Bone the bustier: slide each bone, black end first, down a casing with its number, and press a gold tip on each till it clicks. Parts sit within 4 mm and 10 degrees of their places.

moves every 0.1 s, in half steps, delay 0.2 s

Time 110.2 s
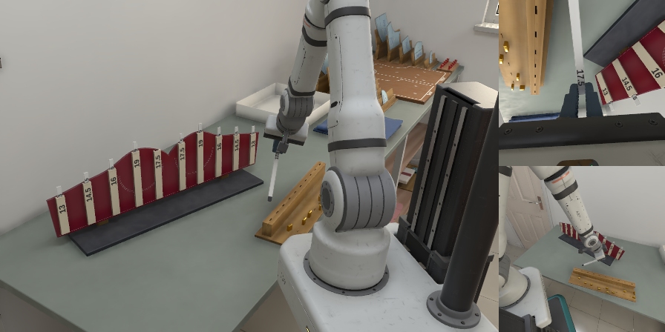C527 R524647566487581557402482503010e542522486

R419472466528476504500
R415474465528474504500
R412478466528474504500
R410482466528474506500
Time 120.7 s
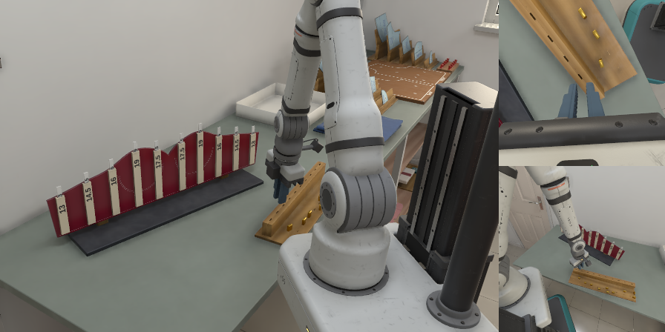C527 R528668528496599511551511415013e538523488

R517506493491494497500
hold
hold
hold
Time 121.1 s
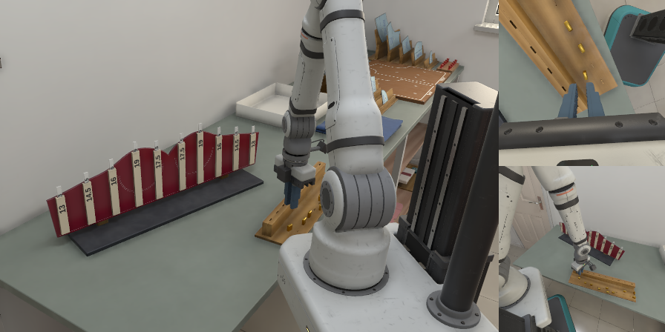C527 R534670526500600500558500419013e541525492

R501512496500486500500
R503526492500474500500
R503532491501474498500
R503532492501482498500
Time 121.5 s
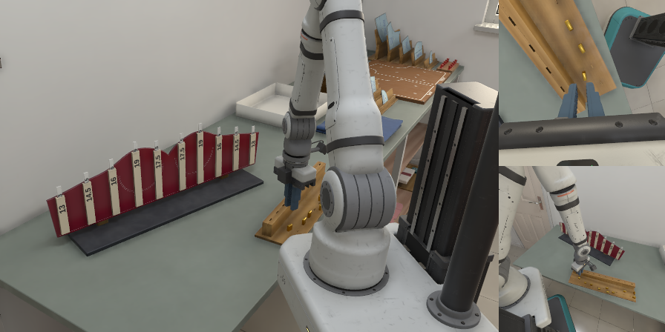C527 R534671526500600500563500423013e541526493

R501530496502490501500
R500530500
R500530500
R500530500
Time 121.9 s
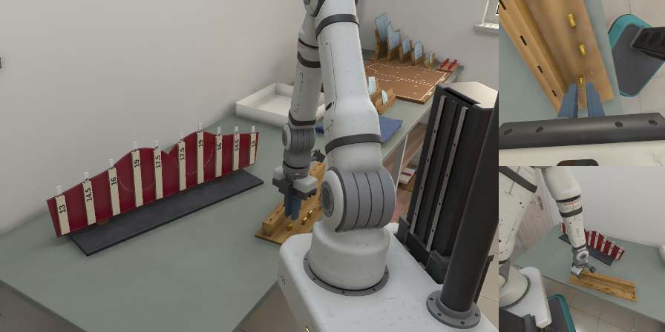C527 R535678525500600500572500431013e540530499

R500530500
R500528500
hold
hold
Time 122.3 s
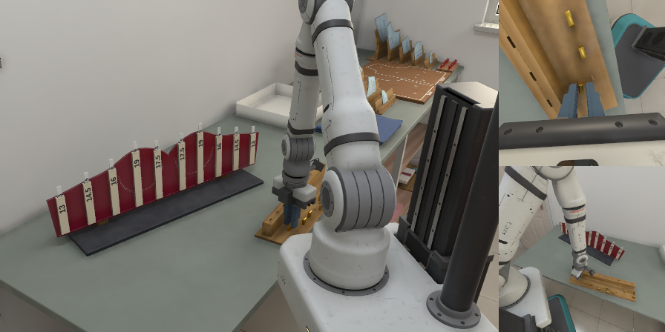C527 R535685525500600500572500431013e539535505

R501500498
R501500498500500500487
R500500500
hold
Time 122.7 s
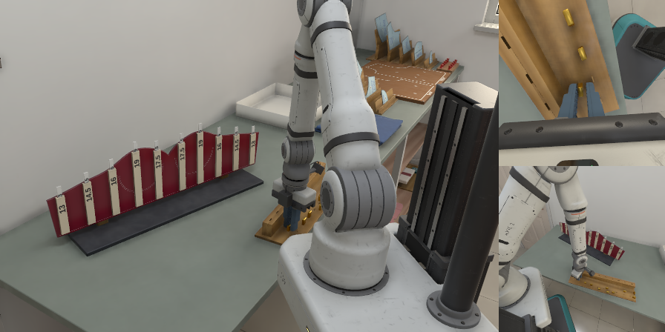C527 R535686525500600500572500430013e538537507

hold
hold
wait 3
R500474500
R496446501
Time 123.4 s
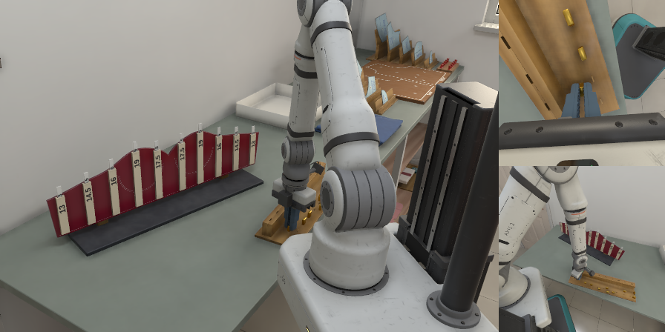C527 R535686525500600500572500430006e538537507

R482424496
R463420491
R433436485
R409460476498502499500
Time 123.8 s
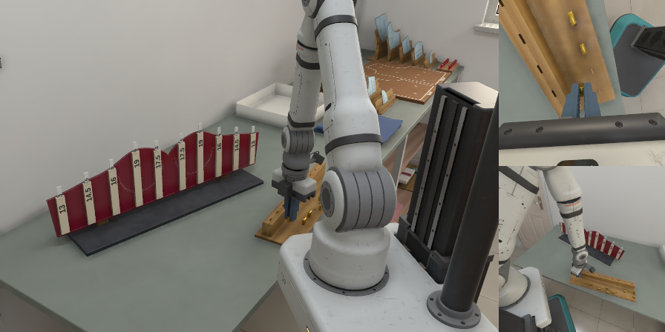C527 R533676524500600501572501430006e539529498

R395472473
R392472474499502502500
R395472473
R395474473
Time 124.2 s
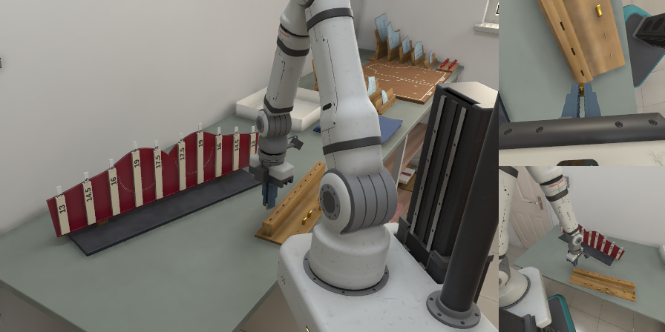C527 R516666520501600500571499430006e531523485

R393474472499502502500
R392472474
R394472475497502501500
R394474475
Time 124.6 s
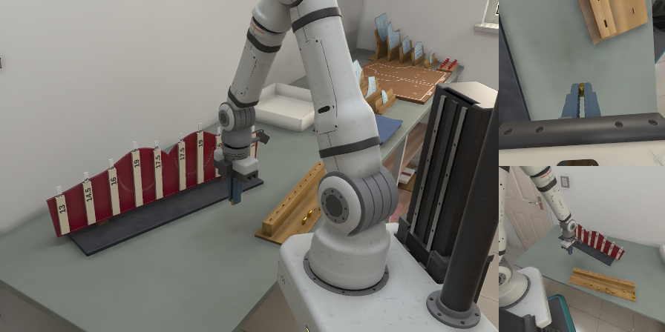C527 R494660515501600501570500429006e523522477

R395474473499502502500
R395472473
R395472473
R395474473
